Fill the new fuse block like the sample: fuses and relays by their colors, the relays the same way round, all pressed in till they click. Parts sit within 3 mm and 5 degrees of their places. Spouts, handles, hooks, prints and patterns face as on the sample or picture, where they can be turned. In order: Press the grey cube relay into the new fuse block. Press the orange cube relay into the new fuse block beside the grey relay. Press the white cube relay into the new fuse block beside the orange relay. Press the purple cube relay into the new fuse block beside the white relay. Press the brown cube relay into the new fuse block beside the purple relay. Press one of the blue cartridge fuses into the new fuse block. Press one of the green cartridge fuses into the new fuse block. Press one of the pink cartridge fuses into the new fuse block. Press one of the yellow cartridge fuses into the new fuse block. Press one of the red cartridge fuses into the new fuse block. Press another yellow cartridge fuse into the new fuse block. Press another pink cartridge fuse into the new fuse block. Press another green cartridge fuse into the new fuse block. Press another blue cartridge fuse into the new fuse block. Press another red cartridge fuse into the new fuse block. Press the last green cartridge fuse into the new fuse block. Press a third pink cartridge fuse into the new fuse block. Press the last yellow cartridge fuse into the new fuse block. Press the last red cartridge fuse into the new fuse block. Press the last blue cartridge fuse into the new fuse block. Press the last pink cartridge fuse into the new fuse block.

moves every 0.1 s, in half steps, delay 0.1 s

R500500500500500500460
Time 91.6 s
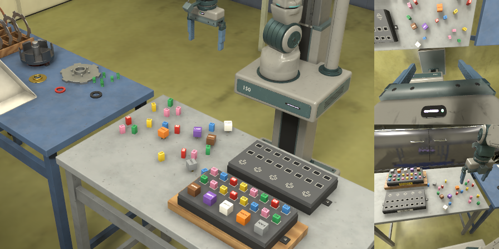C534 R517704666500600500423500564110e587624714

R497508486500502500460
R494522467500504500460
R491538443500508500473
R487550423500512500500
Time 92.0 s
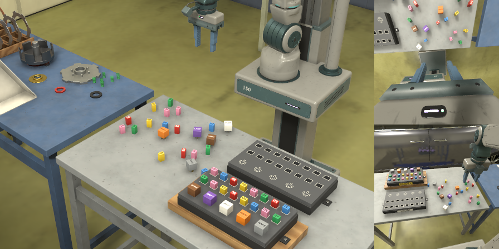C534 R515709659500600500425500566043e582624710

R486558408500516500500
R485564402500518500500
R485564402498518499500
R483564401497520501500
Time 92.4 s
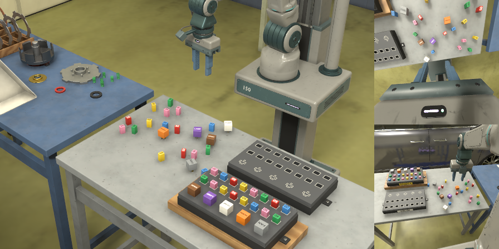C534 R512723637501600501435500576043e569628696

R483564401499520502500
R484564399499520502500
R484564399500520500500
R483564401498520499500
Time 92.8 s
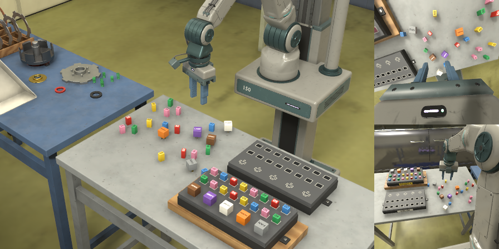C534 R508737615501600501447499585043e558637679

R483566401497518501500
R483566401499518502500
R485564412499516502500
R488562433500512500500
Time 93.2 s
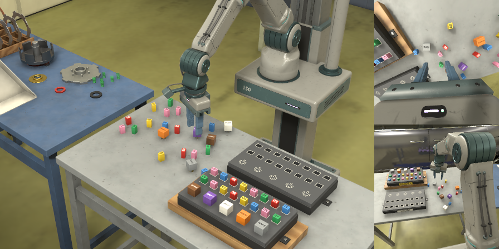C534 R505750597500600501457499590043e551651661

R491552460498508499500
R495542479497504501500
R497528493499502502500
R500514500
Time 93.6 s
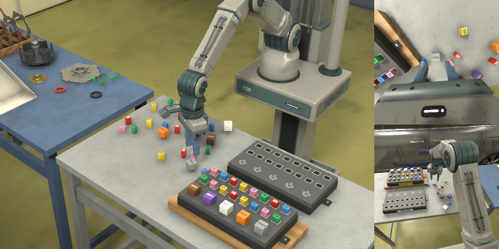C534 R504759592500600500461500592043e548658655

R500506500
hold
hold
R500502500
R497520498500502500500
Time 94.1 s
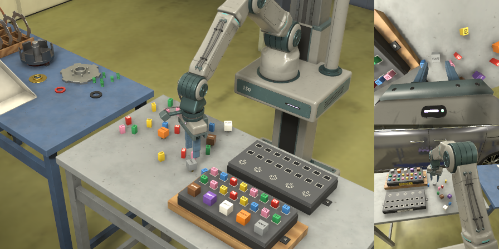C534 R504760592500600500461500592043e548659655

R495542494
R495552494500502500500
R498546499
R499534502
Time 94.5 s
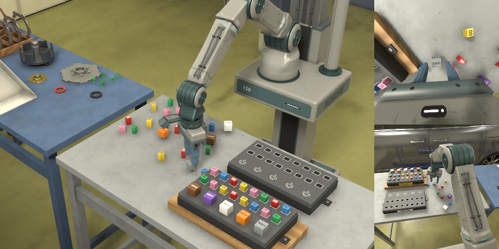C534 R503768591500600500462500592043e546664652

R500522500
R500512500
hold
hold
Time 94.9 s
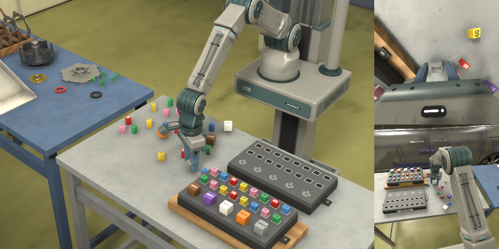C534 R503773591500600500462500592043e545665651

R500498500500500500460
R500498500500500500460
R500500500500500500469
hold
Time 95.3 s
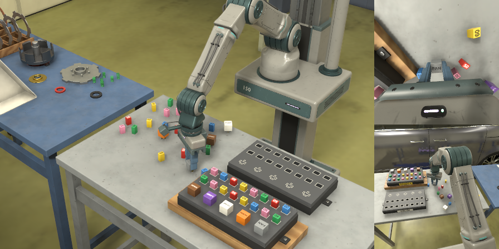C534 R503773591500600500462500592026e545665651

hold
hold
R500484500
R504466498
R522444489499496502500
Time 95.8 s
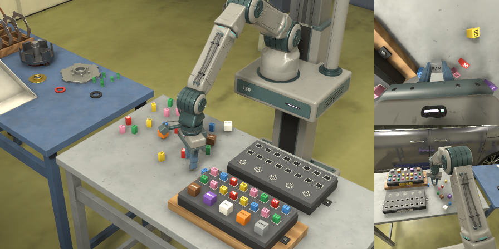C534 R504769591500600500462500593026e546663652

R547434477500490500500
R578442464500486500500
R595460454500486500500
R606474449500484500500
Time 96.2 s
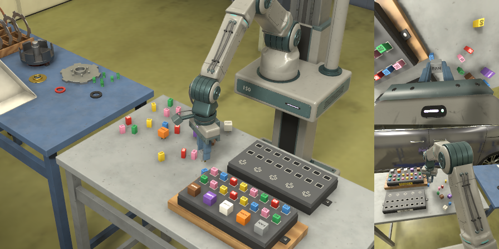C534 R521757582500600500453500588026e555657652

R608482448500482500500
R608484448500482500500
R608482448498482499500
R608482448499482497500
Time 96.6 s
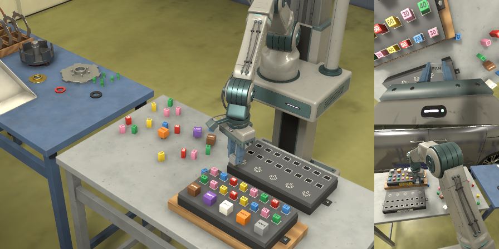C534 R542754572500600500443500582026e565657648

R608484448501482498500
R607484447500482500500
R608486448500482500500
R608488448500484500500
